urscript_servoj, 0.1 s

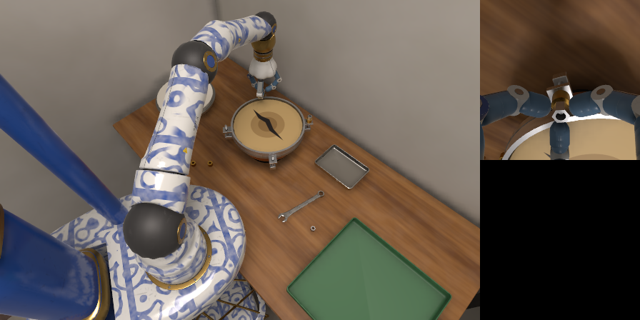R joints -60 65 -28 52 28 69 100, 471 466 895, -2 -1 -100, 44 -90 0, 19, tips 0 -17 133, 15 9 133, -15 9 133. Torso joints 567. Base. Camera 172 -254 1642, 14 54 -83, 93 -35 -7
servoj([-1.0487, 1.1413, -0.4908, 0.9086, 0.4884, 1.2032, 1.7451])
rq_move(221)
set_thumb([0.000, -0.017, 0.133])
set_index([0.015, 0.009, 0.133])
set_middle([-0.015, 0.009, 0.133])
set_torso([0.567])
set_base([0.000, 0.000, 0.0000])

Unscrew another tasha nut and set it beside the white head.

servoj([-1.0778, 1.1574, -0.5650, 0.9097, 0.5579, 1.2140, 2.1911])
rq_move(233)
set_thumb([0.000, -0.013, 0.133])
set_index([0.011, 0.007, 0.133])
set_middle([-0.011, 0.006, 0.133])
